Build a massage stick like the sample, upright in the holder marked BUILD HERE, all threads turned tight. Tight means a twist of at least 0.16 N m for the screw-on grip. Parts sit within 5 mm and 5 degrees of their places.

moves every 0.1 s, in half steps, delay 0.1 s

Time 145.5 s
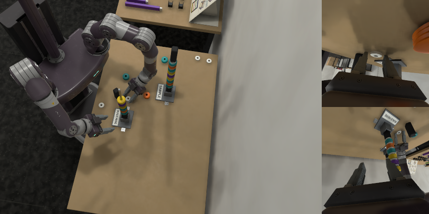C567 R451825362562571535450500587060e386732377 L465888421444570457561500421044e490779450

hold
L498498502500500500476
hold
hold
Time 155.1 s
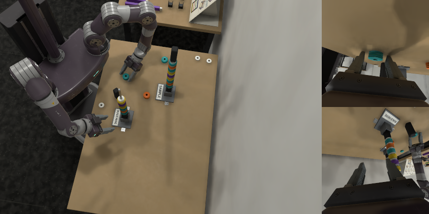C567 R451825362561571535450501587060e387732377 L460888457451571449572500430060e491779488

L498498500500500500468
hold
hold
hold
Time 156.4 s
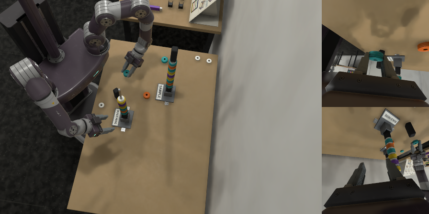C567 R451825362561571535450500587060e387732377 L462872454453572449575502434036e484762483

L518404455500486504500
L515404455498488502500
L511402455498492500500
L507402454496492498500
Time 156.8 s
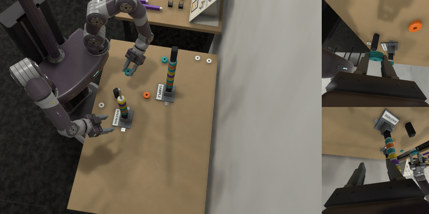C567 R451825362561571535450500587060e387732377 L467849443458572445581504442036e471744476

L502402456494494498500
L500400456494496498500
L501402454496496498500
L499404452496496498500
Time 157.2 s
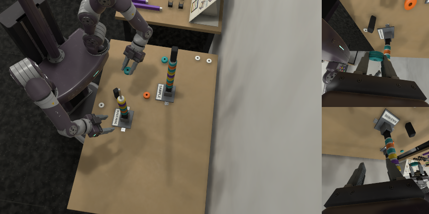C567 R451825362561571535450500587060e387732377 L468827433462572442584501446036e451732472

L499404448494496500500
L501406444496496500500
L505410442496496500500
L505412438
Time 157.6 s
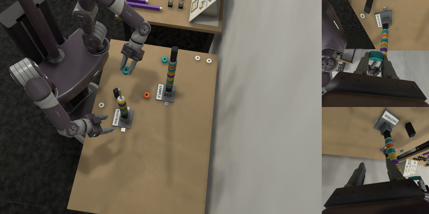C567 R451825362562571535450500587060e387732377 L468807422465572440586499448036e436727472

L502416432498498502500
L496426424500498504500
L493436417498498504500
L483454415498498502500
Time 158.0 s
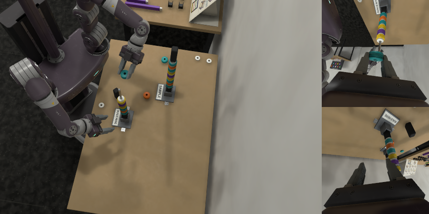C567 R451825362562571535450501587060e387732377 L467791406465572440586500449036e432725472

L474474420
L475490441
L480498461
L489500481498498502500
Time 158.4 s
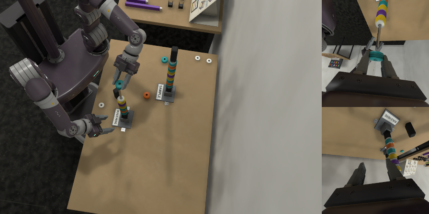C567 R451825362562571535450500587060e387732377 L463786391465571439586500450036e433725469

L496500494
hold
hold
hold
L500506502
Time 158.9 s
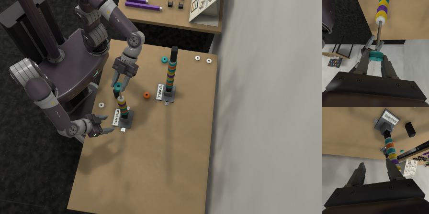C567 R451825362562571535450500587060e387732377 L462787390465571439587500451036e434726469

L500514502
L500514502
L500512502
L498510502
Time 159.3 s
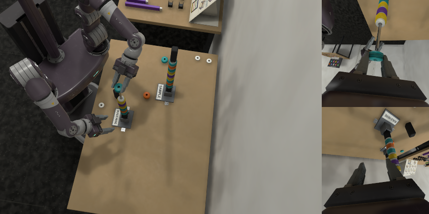C567 R451825362562571535450500587060e387732377 L462789390465571439587500450036e434726468

L498508502
L498504502
hold
hold
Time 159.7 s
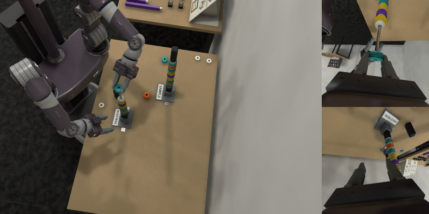C567 R451825362562571535450500587060e387732377 L462791390465571439587500451036e435726468

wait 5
L498510502
L498522502
L500540502
L500556502
